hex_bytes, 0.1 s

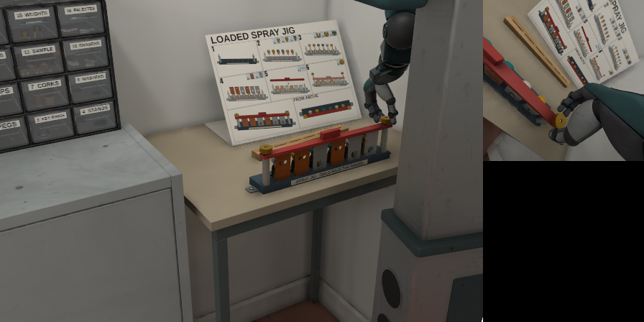R 334 445 1196, 30 95 -6, -39 18 90, 35, tips 15 22 125, 24 71 125, 7 72 125. Base. Camera 551, -1 42 91, 100 2 0

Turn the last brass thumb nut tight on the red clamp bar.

800800800800800800B1280284380A8007CD8008007C8801800800800
